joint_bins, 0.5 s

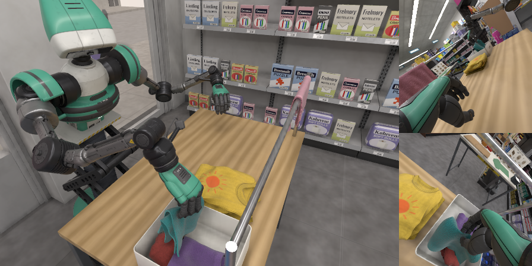R joints 83 28 -37 62 43 -91 14, 696 -270 172, -18 0 -98, 98 -1 -18, 6, tips 13 38 123, 21 58 125, 4 60 126, -12 54 122, -28 56 109. L joints 25 41 17 96 92 -84 -53, 527 335 118, 24 -34 -91, -52 74 -42, 33, tips 15 -23 125, 21 -71 125, 4 -71 125, -13 -72 122, -28 -73 110. Torso joints 171. Base. Camera 931 -619 666, -39 74 -55, 89 46 -2

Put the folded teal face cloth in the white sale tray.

135 117 125 100 122 148 118 0 128 128 128 128 128 128 128 128 128 128 128 128 128 128 128 128 128 128 128 128 128 128 88 128 128 128 128 128 128 128 128 128 128 128 128 128 128 128 128 128 128 128
